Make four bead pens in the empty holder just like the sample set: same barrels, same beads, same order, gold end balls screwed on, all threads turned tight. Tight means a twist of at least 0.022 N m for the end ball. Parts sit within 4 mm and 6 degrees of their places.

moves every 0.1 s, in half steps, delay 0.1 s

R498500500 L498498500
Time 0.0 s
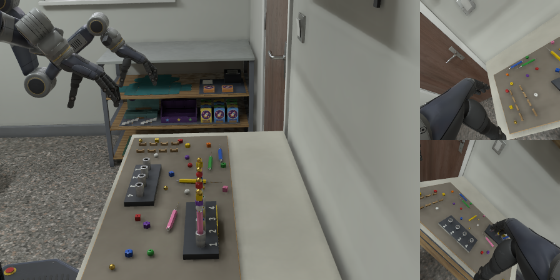C523 R416601547500600500599500517096t515488623i521606624m504606625r487607622l472604602e369571607 L429618650500600500401500483096t515512623i521394624m504394625r487393622l472396602e343615650

B503496497
B511487488
R501500494 B521476477
B529466469
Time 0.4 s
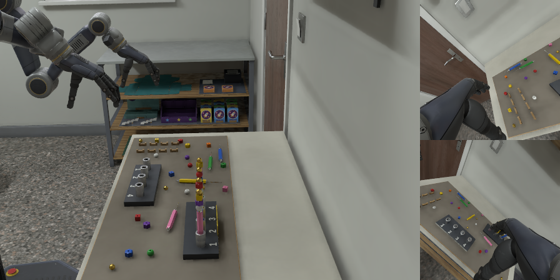C523 R418600540500600499599500514096t515488623i521606624m504606625r487607622l472604602e375571601 L435617642500600499401500486096t515512623i521394624m504394625r487393622l472396602e351615644

B534461464
B534460464
B530464468
B523473475
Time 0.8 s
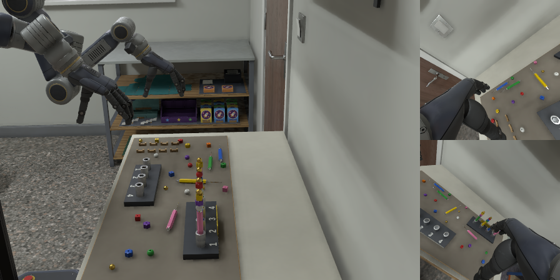C523 R432602512499600500600501503096t515488623i521606624m504606625r487607622l472604602e393571579 L459618612499600500400499497096t515512623i521394624m504394625r487393622l472396602e373615625

B513485485
hold
hold
hold
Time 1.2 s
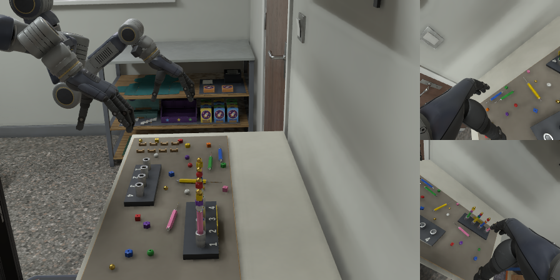C523 R431601507500600500600500500096t515488623i521606624m504606625r487607622l472604602e396571574 L462617606500600500400500500096t515512623i521394624m504394625r487393622l472396602e377615620

hold
hold
hold
hold
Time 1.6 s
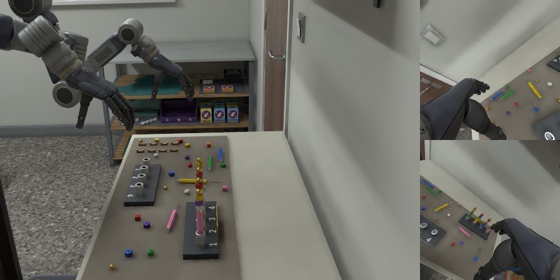C523 R432601506499600500600501500096t515488623i521606624m504606625r487607622l472604602e396571574 L463618606500600500400500500096t515512623i521394624m504394625r487393622l472396602e378615620

hold
hold
hold
Re497512495
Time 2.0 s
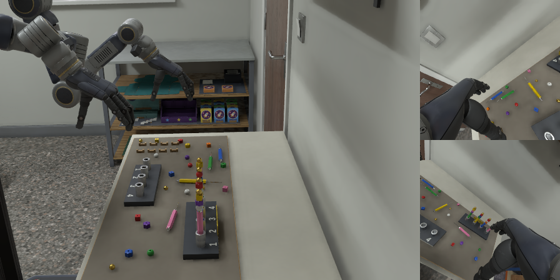C523 R432601507500600500600500500096t515488623i521606624m504606625r487607622l472604602e396571574 L462618606500600500400500500096t515512623i521394624m504394625r487393622l472396602e378615620

Re492536486
Re488552477
Re485556473
Re485554471
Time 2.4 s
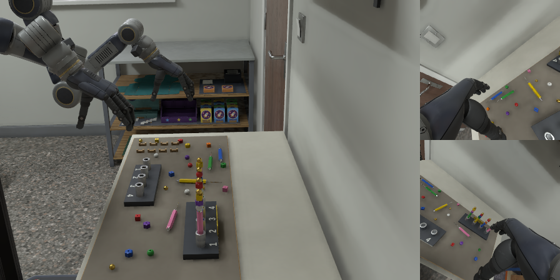C523 R432601507500600500600500500096t515488623i521606624m504606625r487607622l472604602e394581570 L463618606500600500400500500096t515512623i521394624m504394625r487393622l472396602e378615620

Re488540475
hold
hold
hold
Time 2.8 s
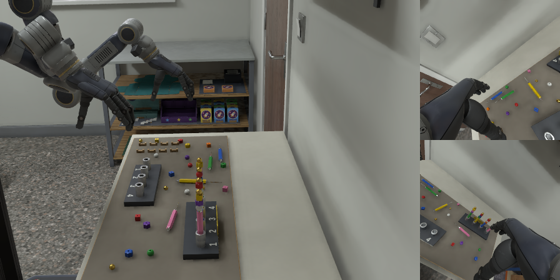C523 R432601507500600500600500500096t515488623i521606624m504606625r487607622l472604602e392586567 L462618606500600500400500500096t515512623i521394624m504394625r487393622l472396602e378615620

hold
Ri498500500m500487500r500495501
Ri496500500m500461491r500472499l501485506
Ri495500500m501443468r501440477l505454502
Rm502452453r502440452l507436478
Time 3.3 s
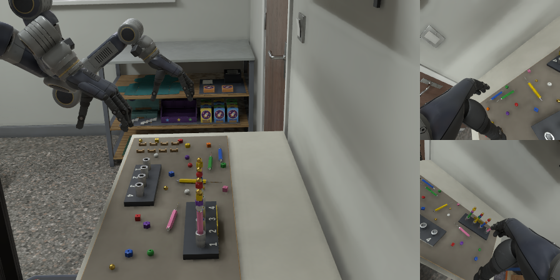C523 R432601507500600500600500500084t515488623i518606624m504568616r486576620l473587609e392586567 L462618606500600500400500500096t515512623i521394624m504394625r487393622l472396602e378615620

Ri498500500m502475459r504464447l506451454
Rm501494478l504479458
Rl501499479
Rm500500498r500501497l500501493
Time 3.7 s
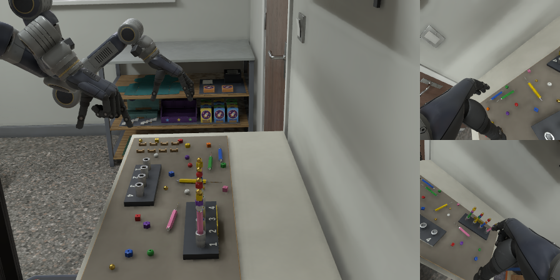C523 R432601507500600500600500500072t515488623i516605624m506544575r490540567l478538564e392586567 L462618606500600500400500500096t515512623i521394624m504394625r487393622l472396602e378615620

R500502500t500506501i499494501r500500499l501501496 L495500503
R504510501t500512501i499489501 L491500515500504500500
R509522504500502500500t500512501i500488501 L484502532500508500500
R517534509t500513500i500487500 L474504552500514500500
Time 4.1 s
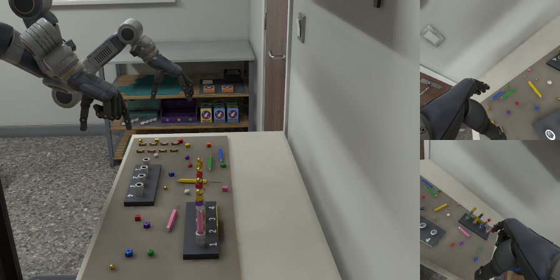C523 R434604507500600500600500500056t515498624i515595625m506544575r490540566l479539560e390587568 L461618609500600500400500503096t515512623i521394624m504394625r487393622l472396602e376615621

R522546510500502500500t500513500i500487500 L464508573500518500500
R528558511500504500500t500513500i500487500 L457508588500520500500
R532566514500506498500t500513500i500487500e457508512 L452510593500522500500
R534568515t500512500i500488500e463504511 L452510595500524500500
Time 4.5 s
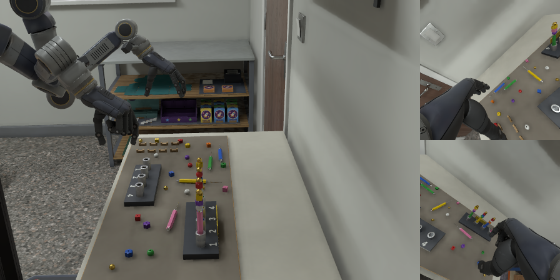C523 R440616510499600501600501497034t515513624i515579625m506544575r490540566l479539560e381590570 L452620628500600500402500518096t515512623i521394624m504394625r487393622l472396602e369617623

R536566513498504500500t500510500i500488500 L454510591500524500500
R536566513498504500500t500509500i500495500 L460510582500522500500
R534568513500504498500t500507500i500495500 L467508567500518500500
R534566513500504498500t500503500 L475504546502512500500
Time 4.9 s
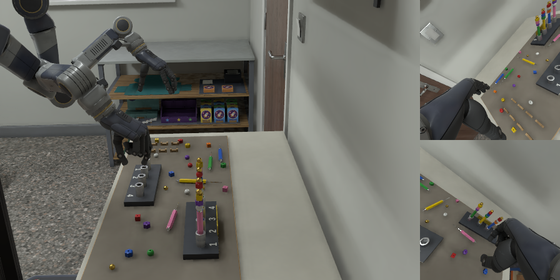C523 R448631513500600501600500494017t515524624i515570625m506543574r490540566l479539560e376591570 L444622646501600499406501534096t515512623i521394624m504394625r487393622l472396602e369617625

R534566513498506500500i500498500 L485502526502506500500
R534566513t500509498i501489498m500500498r500500498l500500498e503504496 L492500511
R534566513500504498500t500502500i500498500m500501500r500501500l500500499e507504495
R535566511500504498500t501509498i501491498m500500498r500501498l500500499e510506492
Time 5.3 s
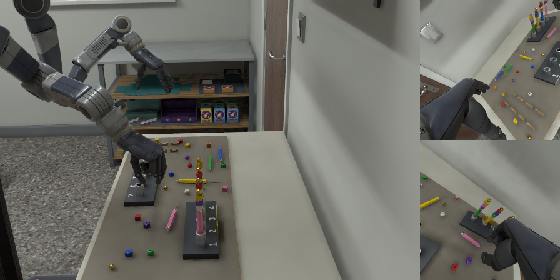C523 R457646516499600500600501491008t515530624i516562624m506544573r490540565l479539559e376593569 L442623650500600500407500536096t515512623i521394624m504394625r487393622l472396602e370617626

R533566510500504500500t500496501i499505501m500500501r500500501l500500501
R531566510500504500500t500497501
R527560509498504498500
R521550508
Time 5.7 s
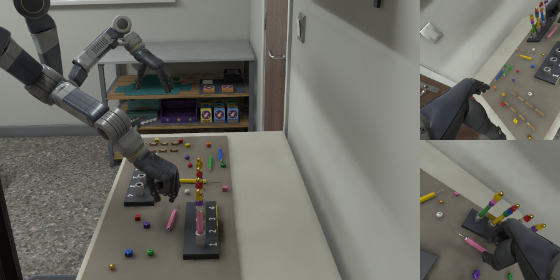C523 R464661518499600500599501488012t515528625i515566625m506544574r490540566l478539559e379595566 L442623650500600500407500536096t515512623i521394624m504394625r487393622l472396602e370617626

R513538505500502498500
R506524501
R500512500
hold
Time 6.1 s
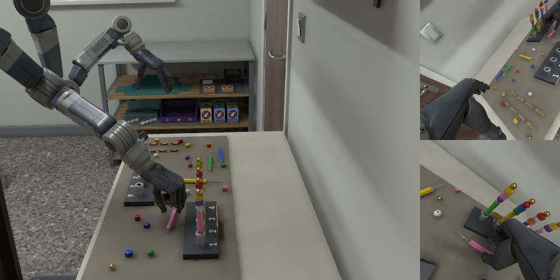C523 R466667519500600500599500487013t515527625i515566625m506544574r490540566l478539559e380596564 L442623650500600500407500536096t515512623i521394624m504394625r487393622l472396602e370617626

hold
R498498498
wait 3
R496498497 L498496498
hold
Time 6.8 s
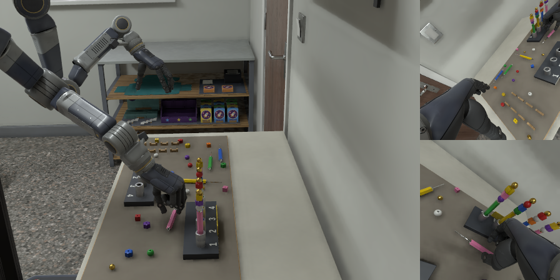C523 R466667519500600500599500487013t515527625i515566625m506544574r490540566l478539559e380596564 L442623650500600500407500536096t515512623i521394624m504394625r487393622l472396602e370617626

L496498497
hold
hold
R498504498
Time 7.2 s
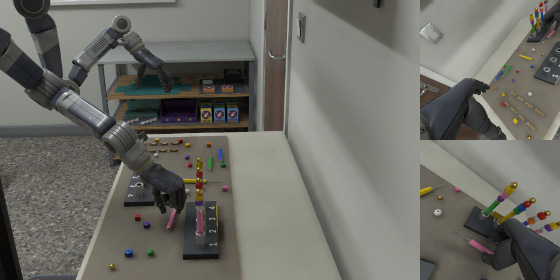C523 R466667519500600500599500487013t515527625i515566625m506544574r490540566l478539559e380596564 L442623650500600500407500536096t515512623i521394624m504394625r487393622l472396602e370617626

R500512498
R500520498
R500524498
R498520498
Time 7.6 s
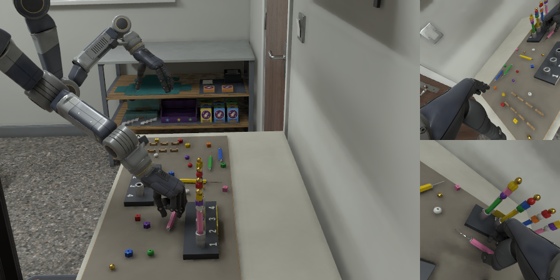C523 R466671519500600500599500487013t515527625i515566625m506544574r490540566l478539559e380598562 L442623650500600500407500536096t515512623i521394624m504394625r487393622l472396602e370617626

R498512500e506498499
R498506500e506496503
Re502498500
hold
